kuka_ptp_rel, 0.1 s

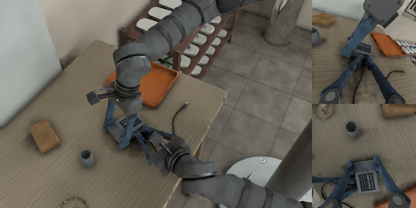R joints 70 2 -77 46 -137 79 -15, 711 31 22, 25 19 -95, 59 -81 -1, 64. L joints 23 21 -29 87 -123 53 -51, 631 39 22, 49 -76 -42, -79 -59 17, 9. Camera 623 516 764, -4 -62 -78, -100 6 0

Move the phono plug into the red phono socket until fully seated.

R: GRIP(85.2)
L: GRIP(20.3)
